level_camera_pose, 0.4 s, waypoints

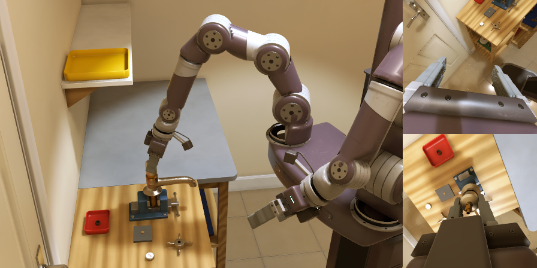R -157 898 1285, -30 95 5, 16 0 99, 35. L 152 721 828, -62 74 25, 68 36 63, 94. Base. Camera 1871, 0 52 86, 100 0 0
R461724571470595505516500599035 L538680457438574525568536563094 B500500500

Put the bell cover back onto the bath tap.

R461728571470595505516500599025
